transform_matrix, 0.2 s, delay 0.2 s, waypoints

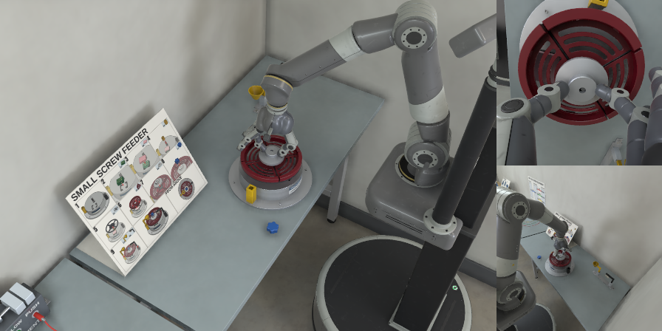R 484 150 138, 3 0 -100, 98 20 3, 35, tips 0 -26 176, 30 101 174, 0 33 178, -30 107 171. Base. Camera -129 1231 1415, 37 -57 -74, -84 -55 0
matrix: -0.197 0.980 0.027 0.484 0.980 0.197 0.002 0.150 -0.003 0.027 -1.000 0.138; gripper: 0.035; thumb: 0.000 -0.026 0.176; index: 0.030 0.101 0.174; middle: 0.000 0.033 0.178; ring: -0.030 0.107 0.171
base: 0.000 0.000 0.000

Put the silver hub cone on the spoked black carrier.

matrix: -0.196 0.980 0.026 0.486 0.981 0.196 0.002 0.151 -0.003 0.026 -1.000 0.136; gripper: 0.020; thumb: 0.000 -0.011 0.170; middle: 0.000 0.007 0.170; ring: -0.030 0.109 0.170
